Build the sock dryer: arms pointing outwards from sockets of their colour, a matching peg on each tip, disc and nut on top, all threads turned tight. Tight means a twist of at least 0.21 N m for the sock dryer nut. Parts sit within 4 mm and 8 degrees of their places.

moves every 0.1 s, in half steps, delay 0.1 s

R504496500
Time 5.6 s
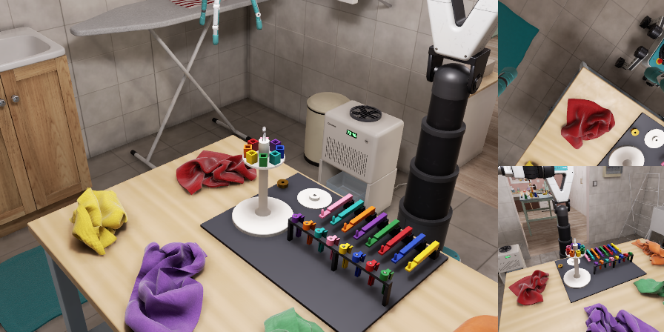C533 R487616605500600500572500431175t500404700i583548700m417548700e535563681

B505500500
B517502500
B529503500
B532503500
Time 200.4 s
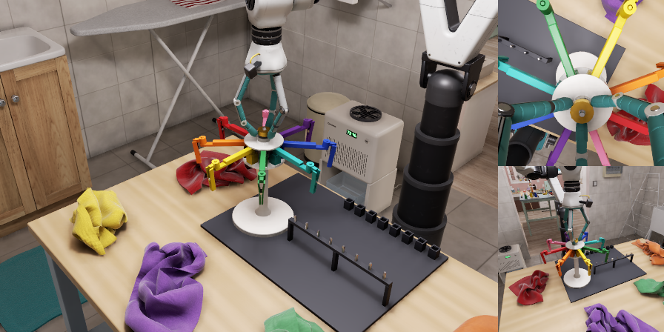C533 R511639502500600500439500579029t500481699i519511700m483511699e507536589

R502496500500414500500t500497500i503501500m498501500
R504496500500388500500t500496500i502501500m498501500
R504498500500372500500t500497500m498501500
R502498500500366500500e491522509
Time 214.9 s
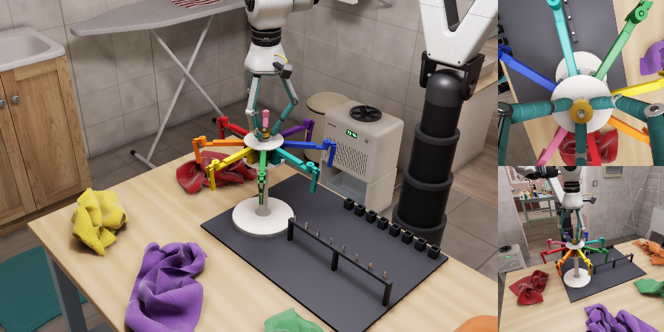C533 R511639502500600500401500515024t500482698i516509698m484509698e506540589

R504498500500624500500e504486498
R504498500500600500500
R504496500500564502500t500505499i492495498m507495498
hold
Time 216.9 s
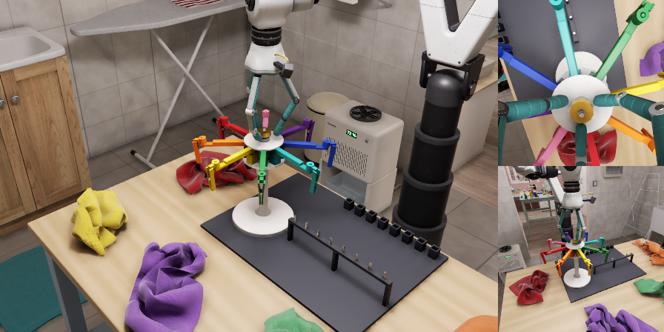C533 R511639502500600500400500492038t500475700i522512699m479512699e506540590

R504498500502366500500
R504496500502366500500
R504498500500364500500e496516506
R502498500500364498500
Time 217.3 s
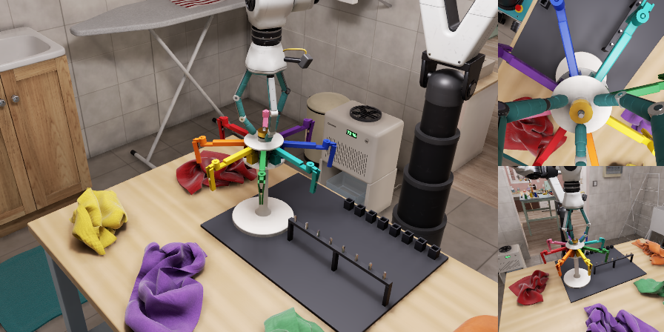C533 R511639502500600500444500417038t500474700i522513700m478512700e505544591

R502498500500364500500
R502496500500366500500e496514504
R504496500500366500500
R504496500500366500500
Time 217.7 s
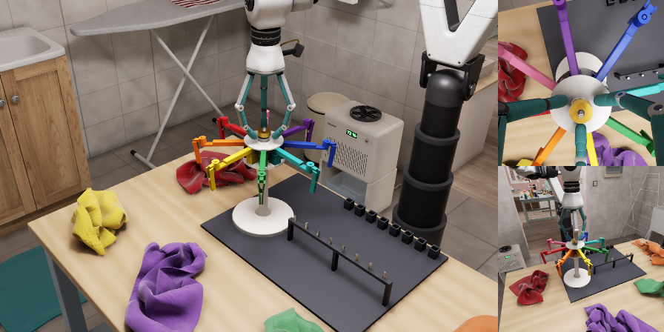C533 R511639502500600500520500402038t500474700i522513700m478512700e504546591

R504498500500370500500e498510502
R504498500500388500500
R504498500500412500500
R504498500500444500500
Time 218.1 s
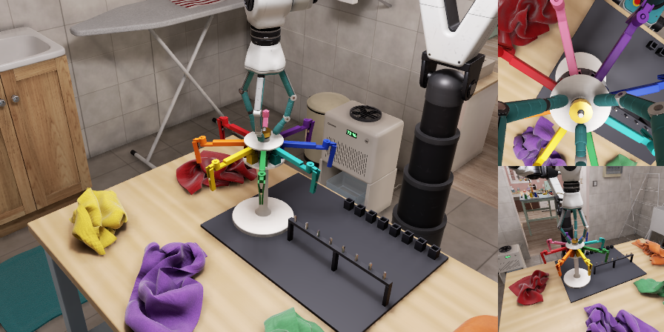C533 R511639502500600500580500440038t500474700i522513700m478512700e504547591

hold
hold
hold
hold
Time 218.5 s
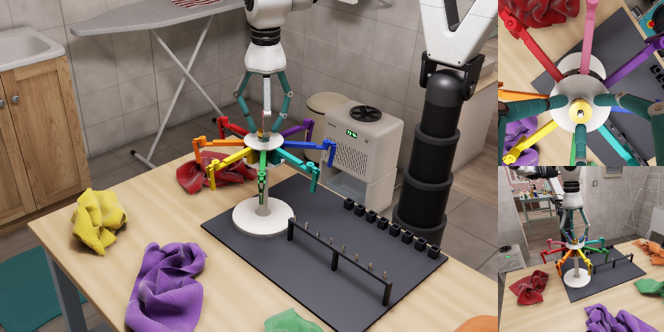C533 R511639502500600500589500455038t500474700i522513700m478512700e504548592

Rt500503500i497498500m503498500
Rt500506500i495497500m505497500
R502498498i495497500m505497500
Rt500502499i498499499m502499499
Rt500506498i492496497m508496497
